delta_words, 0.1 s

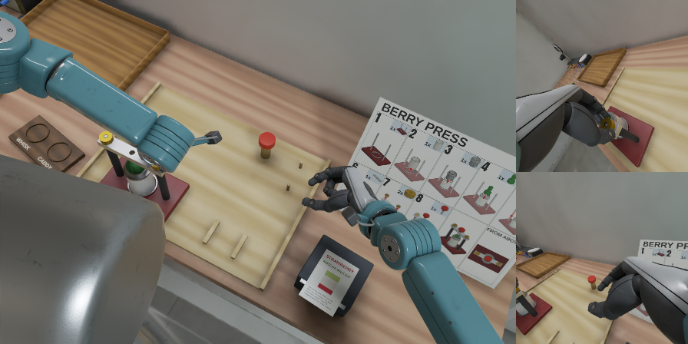R 138 735 402, -71 67 23, 31 0 95, 15, tips 15 25 125, 15 68 126, 7 44 74. L -160 777 488, 0 100 0, 60 0 -80, 23, tips 15 -28 125, 21 -66 126, 4 -66 125. Camera 960, 4 86 51, 100 -5 0

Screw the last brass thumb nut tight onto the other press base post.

R left 1 open 1t500500500i500500500m499500500 L down 1 cw 7 close 17t500499500i500503500m500505500
